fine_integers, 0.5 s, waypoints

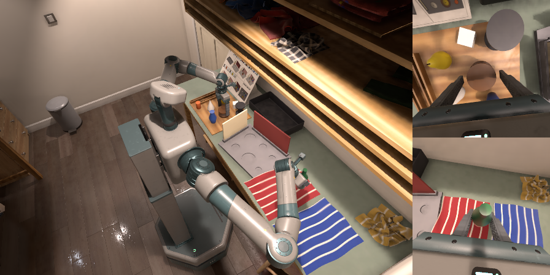R 539 -400 172, 55 -1 -83, -2 -100 0, 47. L 524 380 56, -1 0 -100, -3 -100 0, 108. Base. Camera -90 -838 1318, 23 62 -75, 88 -46 -11
53915,-39981,17171,30021,-346,9061,4677,52358,37995,5612,31379,-426,-85,10755,0,0,0

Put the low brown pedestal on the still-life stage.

53895,-39989,17184,30023,-349,9065,4075,52335,37982,3839,31377,-423,-25,10755,3,2,0
